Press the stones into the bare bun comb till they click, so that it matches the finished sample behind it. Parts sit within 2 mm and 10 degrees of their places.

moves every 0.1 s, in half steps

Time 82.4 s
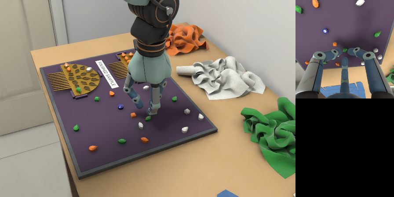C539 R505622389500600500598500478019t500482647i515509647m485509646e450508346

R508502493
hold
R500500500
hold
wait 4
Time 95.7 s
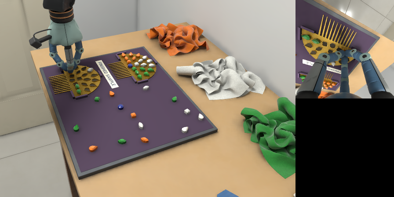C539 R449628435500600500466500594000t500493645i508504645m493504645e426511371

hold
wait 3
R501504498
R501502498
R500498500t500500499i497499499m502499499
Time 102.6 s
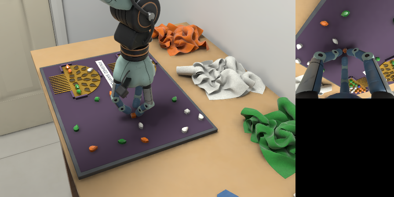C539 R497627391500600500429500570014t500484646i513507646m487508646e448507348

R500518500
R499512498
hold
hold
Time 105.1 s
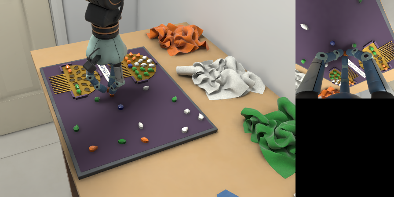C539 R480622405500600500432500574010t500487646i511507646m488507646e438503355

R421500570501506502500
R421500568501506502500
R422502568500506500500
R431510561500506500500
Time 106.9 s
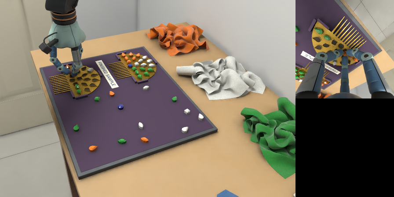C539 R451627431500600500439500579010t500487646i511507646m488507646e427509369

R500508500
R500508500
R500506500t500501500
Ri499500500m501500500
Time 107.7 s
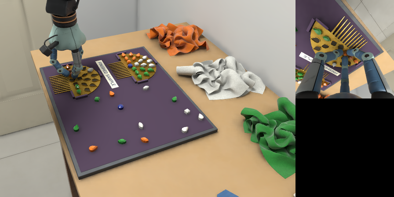C539 R451629431500600500439500579012t500486646i512508647m488508646e427510369

hold
R500492500m499500500
R500482500t500503501i496497500m503497501
R498484501
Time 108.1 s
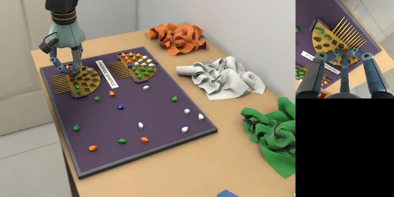C539 R451626431500600500439500579010t500487647i511507647m488507647e427509369

Rt500504500i496497500m504497500
Rt500505500i495497500m506497500
Rt500501500i499500500m501500500
R500502500
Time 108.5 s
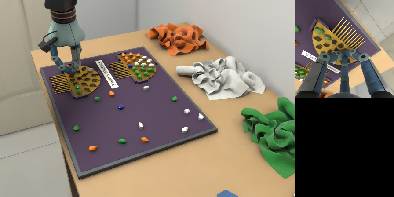C539 R451626431500600500439500579001t500491647i507504647m492504647e427508368

R500506500
R501510502
R501512502
R500514500
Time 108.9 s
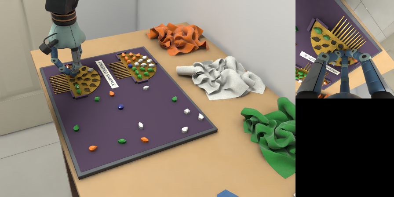C539 R451628431500600500439500579003t500490647i508505647m492505647e427509369

R499518498
R500520500i501500500
R500522500
R500524500m500499500
R499528498
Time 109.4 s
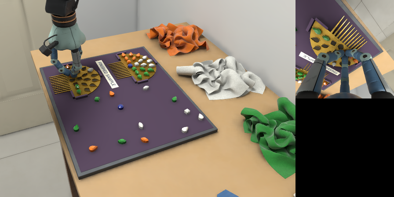C539 R451629431500600500439500579004t500490646i509505646m492505646e427510369

hold
Rm500499499
Rt500504498i495497497m506496496
Rt500505498
R500524500
R498512501t500504499
R498502501t500503499i496497499m504497498
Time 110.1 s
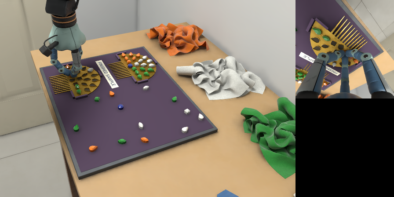C539 R451629431500600500439500579003t500491645i508505645m492505645e427510369

R500498500t500501499i499499499m502499499
R500494500t500499500i501501500m499501500
R500482500t500498500i502501500m498501500
R501472498t500499500i501501500m499501500
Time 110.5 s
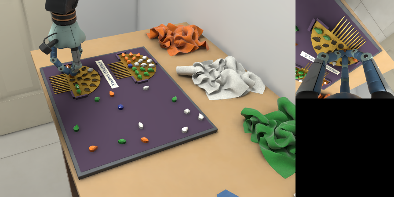C539 R451627431500600500439500579004t500490645i509506645m492506645e427509369

R509472487500502500500t500493501i504502501m494503501
R521480475500504500500i505502501m494503501
R538488459500508500500t500494501i505502501
R548496444500512500500i503502501m496501501
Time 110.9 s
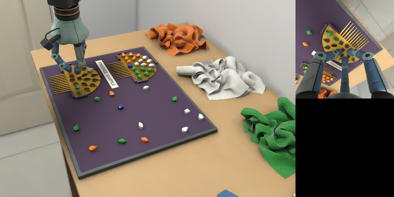C539 R456622425500600500442500581016t500484646i514508646m487508646e428504364

R555500433500514500500
R556502431500512500500t500499500
R554500437499512498500i501500500
R544502447498510499500
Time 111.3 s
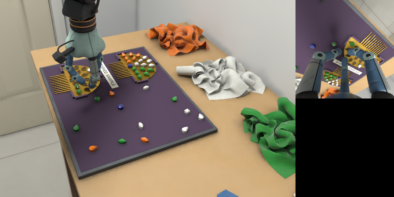C539 R468622411500600501450500587019t500482647i515509646m485509646e434501356

R531502463498508501500
R517502480500504500500
R508502491
hold
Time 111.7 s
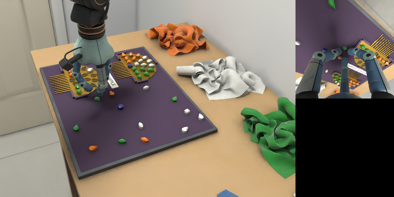C539 R472623405500600500453500588019t500482647i515509646m485509646e436500354

hold
hold
hold
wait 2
R500514500t500502499i497499499m503499499
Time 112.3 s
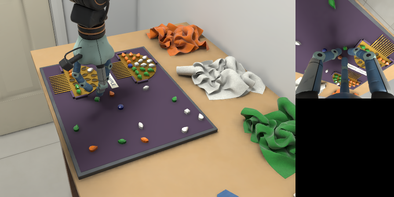C539 R472623405500600500453500588019t500482647i515509646m485509646e436500354

R499528498500498500500
R499532498i498499499m502499499
R500526500t500501500
R498518501
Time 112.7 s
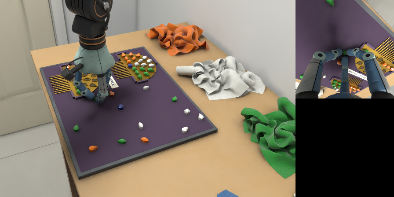C539 R472629405500600500453500588015t500484646i513508645m487508645e437504356

R500510500
Rm501500500
R500502500
Rt500503500i499499501m502499501
Ri498499501
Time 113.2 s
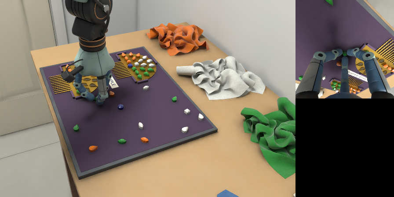C539 R472630405500600500453500588014t500485646i513508645m488507646e438504356

Rt500504501m502498501
Rt500504501i497498501m503498501
Rt500499500i500499500m500499500
Rt500501498i497498498m503498498
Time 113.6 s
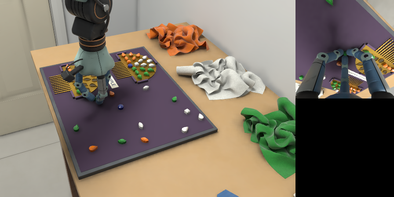C539 R472630405500600500453500588010t500487647i512507647m489507647e438504356

hold
hold
Ri498499499m502499499
hold
hold
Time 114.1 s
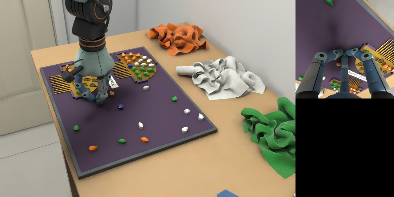C539 R472630405500600500453500588010t500487646i511506646m489506646e438504356

R500494500
R500486500
R497476503500498500500
R494470506500492500500
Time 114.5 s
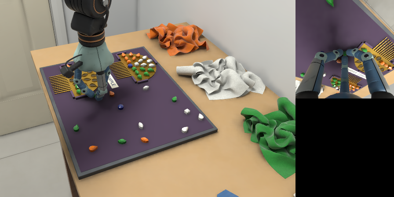C539 R472627405500600500452500588010t500487646i511506646m489506646e437503355

R486472515500482500500
R474476525500468500500
R460486540500448500500
R448496549500434500500
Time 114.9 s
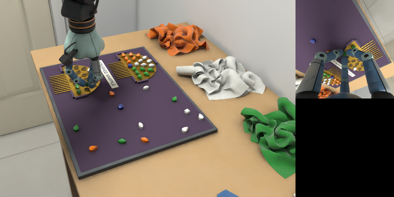C539 R465622412500600500427500568010t500487646i511506646m489506646e433501356

R446508550500432500500
R451516546500438500500
R466520533500456500500
R481516519501474502500
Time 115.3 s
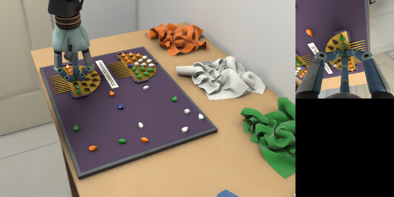C539 R456625421501600500407501536010t500487646i511506646m489506646e429504363

R492510507
R499504502500498500500
hold
hold
hold
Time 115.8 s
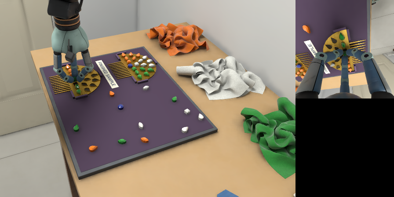C539 R455626422500600500405500532010t500487646i511506646m489506646e429505364

hold
hold
R500504500
R500508500
R500510500
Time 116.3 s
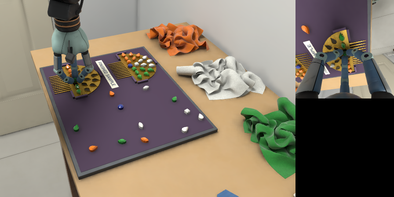C539 R455627422500600500405500532010t500487646i511506646m489506646e429505364

R500508500
R500506500i499498500
R500506500i499499499m501499499
Rt500501500i499500500
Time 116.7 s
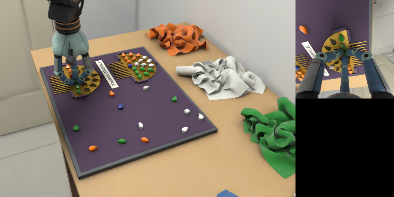C539 R455629422500600500405500532010t500487646i512506646m489506646e429506365

Rt500499500i500501500m499501500
Ri501501500
Rt500499500
hold
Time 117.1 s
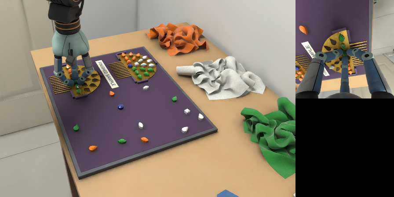C539 R455629422500600500405500532012t500486646i513507646m488507646e429506365

Rm499501500
R500498500m498501500
R500490500
R500484500500502500500t500504500i496498500m504498500
R499488498500508500500m504498500
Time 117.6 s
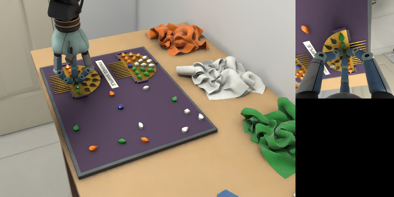C539 R455627422500600500405500532013t500486646i512507647m487508646e429505364

R499494498500516500500t500504500i496498500m504497500
R500498500500520500500t500504500i496497500m504497500
R500500500500518500500t500501500i498499499m502499499
R500502500500510500500t500506497i491495495m508495495
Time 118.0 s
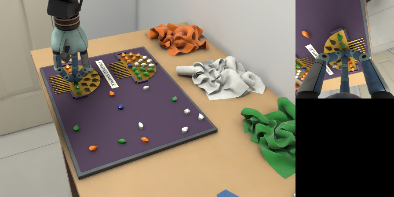C539 R455626421500600500410500544002t500491646i508504647m492505647e429504363

R500506500t500499500i501500500m499500500
R500510500
R500512500500498500500i502501501
R500508500500484500500
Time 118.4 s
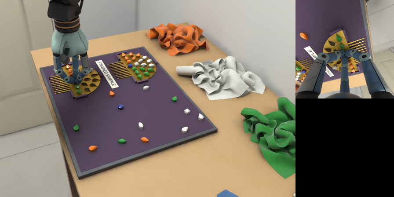C539 R455628421500600500411500545003t500490646i508504646m492504646e429505364

R500506500500470500500
R500512500500478500500t500500501
R500516500m499501501
R499518498
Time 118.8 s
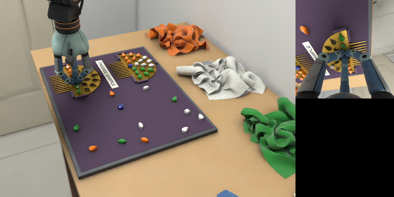C539 R455628421500600500405500532003t500491646i508505646m492504646e429506364

R499522498t500499501
R499524498
R499526498
Rt500498501i500500501
R499526498m498500502
hold
Ri500499501
R500524500t500498502
R500514500
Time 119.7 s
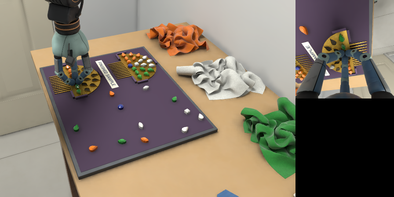C539 R455629421500600501405500532003t500491646i509505646m492505646e429506365

R499502498t500492502i505502502m493503503
R499498498t500491501m492503502
R500494500t500492501i506502501
R500482500t500499499i502501499m498501499
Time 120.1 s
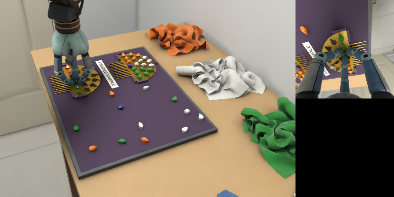C539 R455628421500600500405500532016t500483648i513507648m486508648e429505364

R502472499t500499499i503502499m498502499
R512472492500496500500m499501499
R526480482500494500500
R541490469500492500500
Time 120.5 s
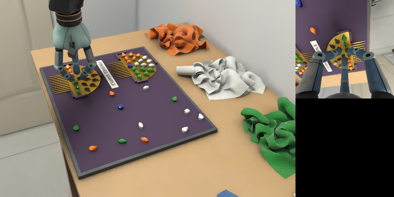C539 R458622419500600500405500530020t500482647i516509647m484509647e429502361

R555498460500490500500
R566500455500488500500
R569500452500486500500
R572500449500486500500
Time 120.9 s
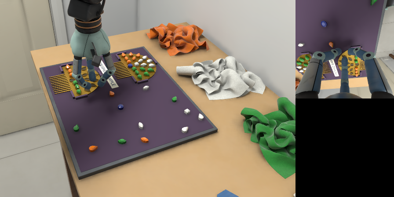C539 R470622411500600500403500522020t500482647i516509647m484509647e435502356

R570500449500486500500
R560502457499488498500
R550502464499490498500
R536502474500492500500
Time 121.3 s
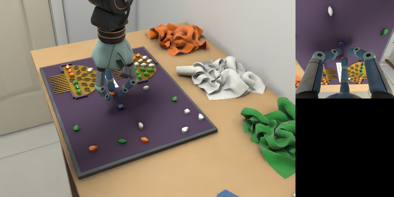C539 R485622400500600501401500512020t500482647i516509647m484509647e441503351

R521502485
R508502493
R501502498498500499500
hold
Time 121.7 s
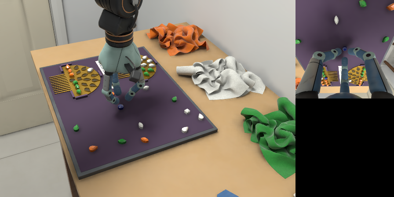C539 R488622398500600500400500510020t500482647i516509647m484509647e442503350

hold
hold
hold
hold
R501514502500504500500
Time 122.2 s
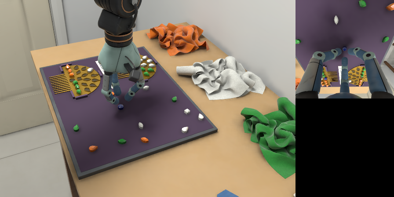C539 R488623398500600500400500510020t500482647i516509647m484509647e442503350

R501528502500506500500
R502530499502506499500
R502526499
R500520500500500500500
